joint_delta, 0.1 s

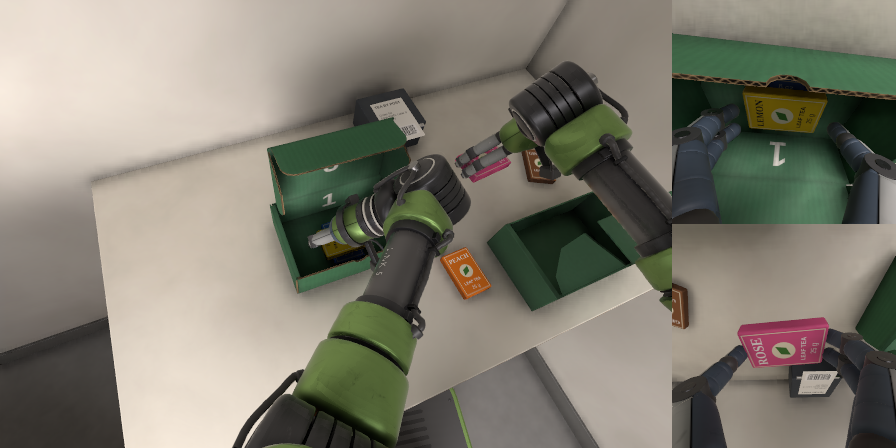R joints -15 -5 98 -40 -77 -83, 505 -178 128, 28 9 -96, -31 95 0, 82, tips 0 -49 145, 12 50 146, -12 50 146. L joints -36 -3 83 -40 -99 -35, 425 99 53, 34 6 -94, -19 98 0, 97, tips 0 58 145, 12 -56 147, -12 -56 147. Torso joints 774. Base. Camera 146 202 636, 45 -14 -88, -18 -98 6

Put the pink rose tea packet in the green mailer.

R500499501500500500486t500510500i500489500m500492500 L498449642487429442501t500501500i500500500m500500500 B500500500
